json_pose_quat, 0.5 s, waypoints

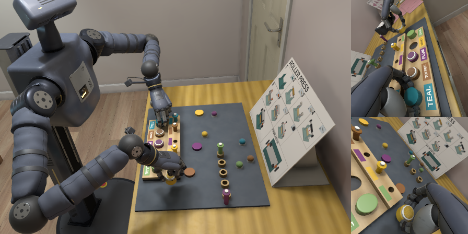R 476 -233 71, 0 0 -100, 84 54 0, 31, tips 15 24 124, 24 70 125, 6 70 125, -10 42 56, -22 41 51. L 371 80 52, 0 0 -100, -51 86 0, 41, tips 15 -18 124, 24 -73 125, 7 -74 125, -10 -42 57, -22 -41 51. Base. Camera 679 -893 848, -19 77 -61, 98 17 -9
{"right": {"position": [0.476, -0.233, 0.071], "rotation": [0.000, -0.481, -0.877, -0.001], "gripper": 0.031, "thumb": [0.015, 0.024, 0.124], "index": [0.024, 0.070, 0.125], "middle": [0.006, 0.070, 0.125], "ring": [-0.010, 0.042, 0.056], "little": [-0.022, 0.041, 0.051]}, "left": {"position": [0.371, 0.080, 0.052], "rotation": [0.001, 0.267, -0.964, -0.002], "gripper": 0.041, "thumb": [0.015, -0.018, 0.124], "index": [0.024, -0.073, 0.125], "middle": [0.007, -0.074, 0.125], "ring": [-0.010, -0.042, 0.057], "little": [-0.022, -0.041, 0.051]}, "base": [0.000, 0.000, 0.000]}

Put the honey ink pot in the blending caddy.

{"right": {"position": [0.456, -0.198, 0.111], "rotation": [-0.001, -0.387, -0.922, -0.001], "gripper": 0.016, "thumb": [0.017, 0.042, 0.119], "index": [0.022, 0.060, 0.123], "middle": [0.006, 0.062, 0.123], "ring": [-0.010, 0.044, 0.056], "little": [-0.022, 0.042, 0.050]}, "left": {"position": [0.399, 0.074, 0.103], "rotation": [0.001, 0.303, -0.953, -0.001], "gripper": 0.043, "index": [0.024, -0.076, 0.125], "middle": [0.007, -0.077, 0.125], "ring": [-0.010, -0.041, 0.064], "little": [-0.022, -0.040, 0.058]}}
